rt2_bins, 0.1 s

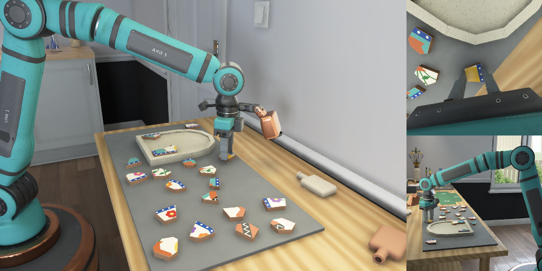R 512 -569 809, 0 0 -100, 94 35 0, 38. Camera -158 -1074 1204, 69 62 -38, 67 -75 0

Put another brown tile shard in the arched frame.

0 128 128 132 128 128 127 178
